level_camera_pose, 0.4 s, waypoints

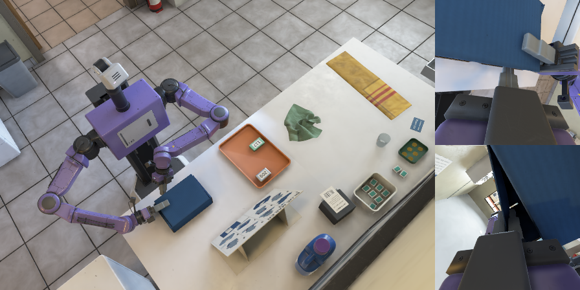R -368 1523 548, 85 12 51, -28 93 24, 10. L -390 1528 605, -13 83 -54, -62 -49 -61, 0. Base. Camera 1637, -7 87 49, 100 8 0
R408881387585512551472593524010 L403882401487583446438451439000 B500500500

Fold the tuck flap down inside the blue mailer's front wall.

R407883388586511551476595520000 L407869409488583446438451439000
